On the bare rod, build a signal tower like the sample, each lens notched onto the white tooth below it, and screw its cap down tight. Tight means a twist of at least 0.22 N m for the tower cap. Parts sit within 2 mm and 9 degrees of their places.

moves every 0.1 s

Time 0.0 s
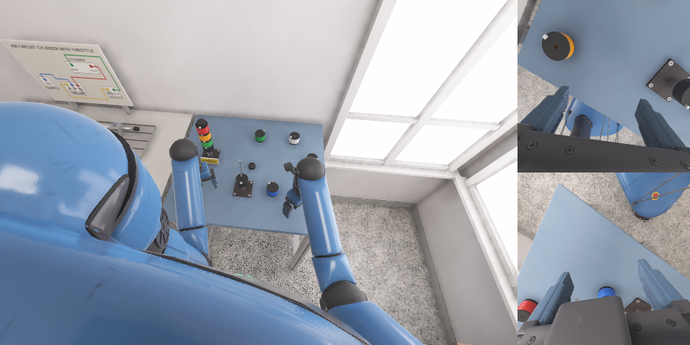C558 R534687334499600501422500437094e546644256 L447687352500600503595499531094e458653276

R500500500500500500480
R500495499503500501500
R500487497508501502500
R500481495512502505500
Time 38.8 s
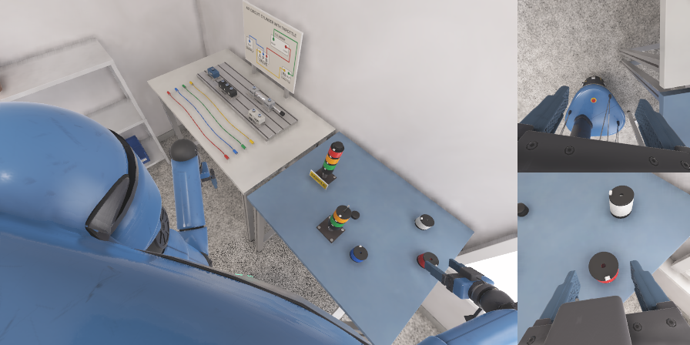C558 R650701288495573568600500508074e578650224 L446687352500600503595499531094e458653276

R499516512
R499516512500500499500
R499514510
R498511507499500500500
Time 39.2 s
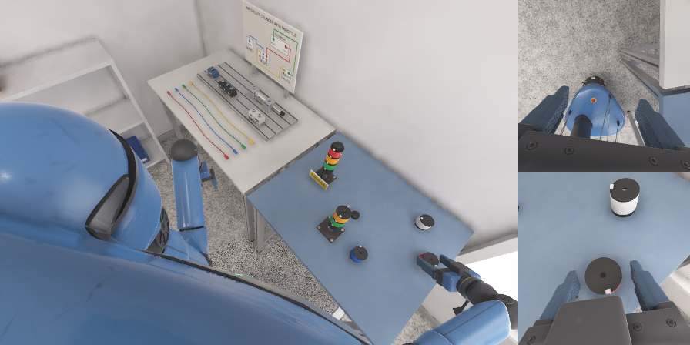C558 R649709294495573568600500508074e579649226 L446687352500600503595499531094e458653276

R499508505
R500506504500501500460
R500503502500501500460
R500500501500499500460
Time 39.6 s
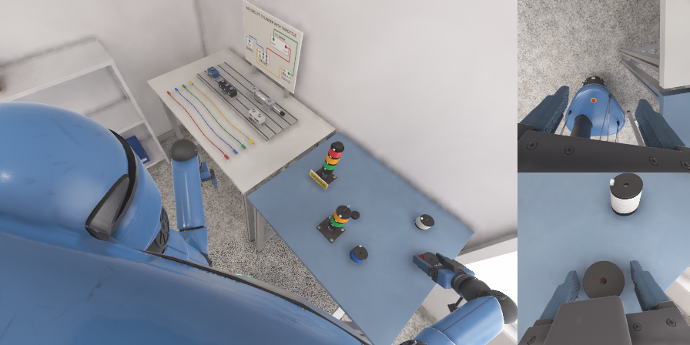C558 R649712296495573568600500507074e580648227 L446687352500600503595499531094e458653276

R500499500500499500500
hold
R500500500500500500460
R500500500500500500460
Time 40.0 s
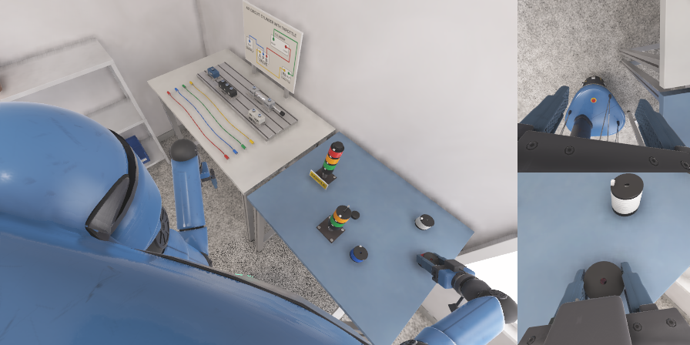C558 R649712296494573568600500508049e581648227 L446687352500600503595499531094e458653276

R500500500500500500490
R500500500500500500490
R500500500500500500490
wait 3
R499489500501500499500
R499477501501500497500
R495468503500500494500
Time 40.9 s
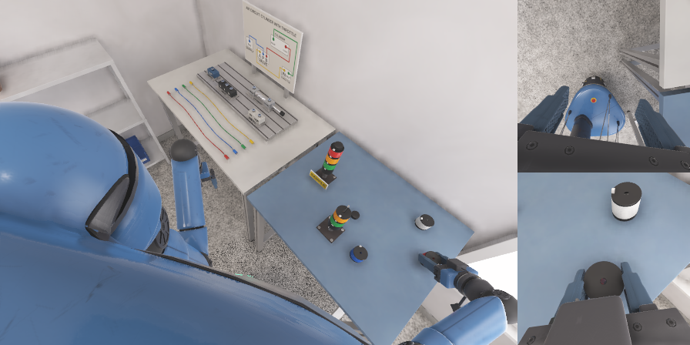C558 R649707296496573568600498508049e578649227 L446687352500600503595499531094e458653276

R489463505500501492500
R481461509497504494500
R476462511493508497500
R472464512490511499500
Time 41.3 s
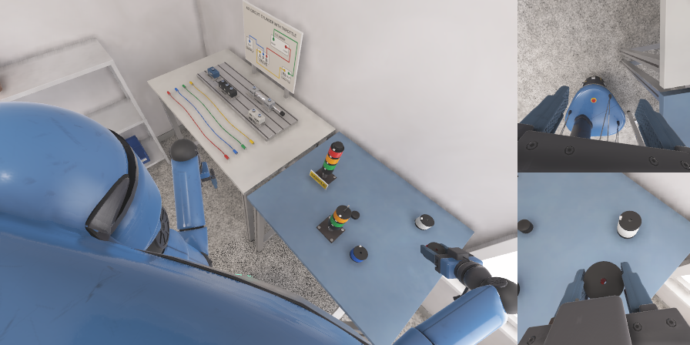C558 R642691299507577563599489502049e567652224 L447687352500600503595499531094e458653276

R470466512490514500500
R468470511492516500500
R465473510494517500500
R463476509496517501500
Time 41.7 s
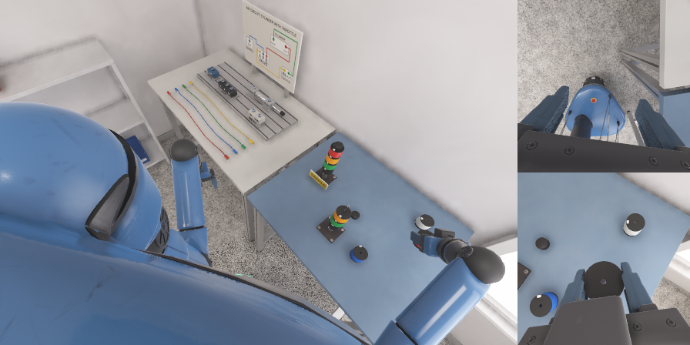C558 R627677304521584549597488479049e560653223 L446687352500600503595499531094e458653275

R462479509497517501500
R461483508498518500500
R461484508499518499500
R461485509501518499500
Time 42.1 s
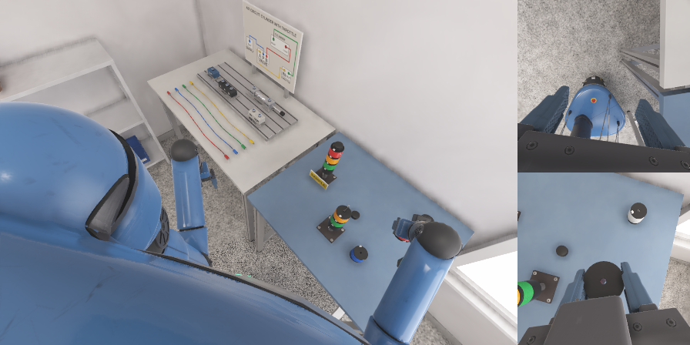C558 R612669307532586540589486457049e556653222 L447687352500600503595499531094e458653276

R461486510503518499500
R464486511505517499500
R467485512507516498500
R470485512507516498500
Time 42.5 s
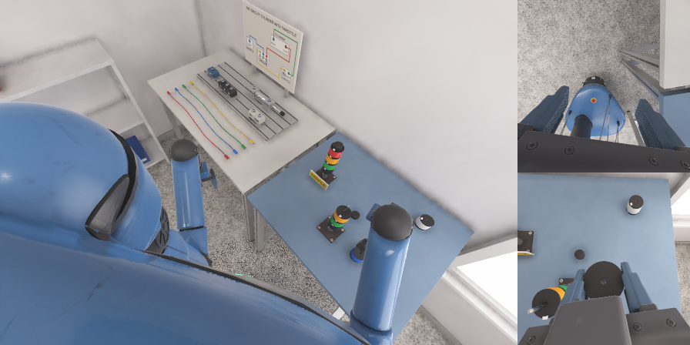C558 R594662313546582534572488431049e554653224 L447687352500600503595499531094e458653276

R472485513508516498500
R472483516509514498500
R471482518510512498500
R472483518509507499500
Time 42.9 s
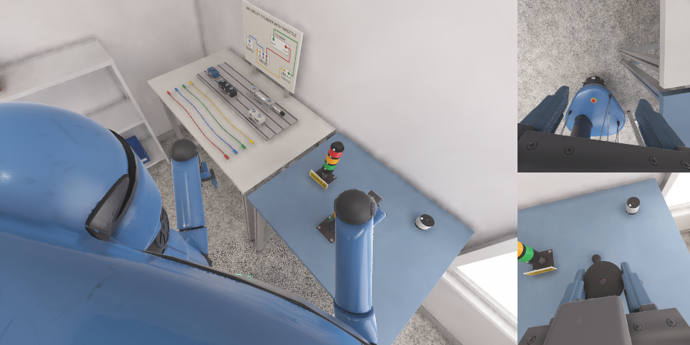C558 R581654320557575533554496416049e551652232 L446687352500600503595499531094e458653276

R476486516506502500500
R484495511
R491502506500499500500
R496503503500498500500
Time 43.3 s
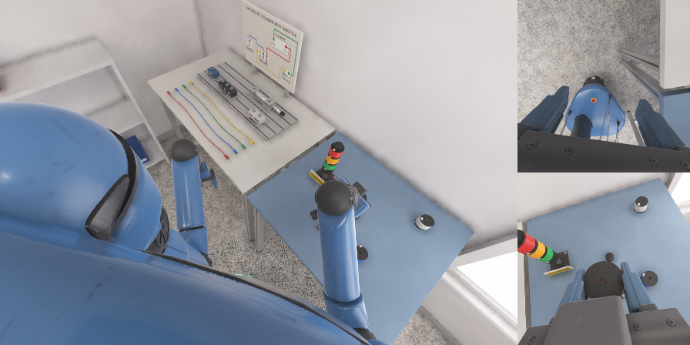C558 R573652325558573536553500415049e549651237 L447687352500600503595499531094e458653275

hold
hold
hold
R500507499
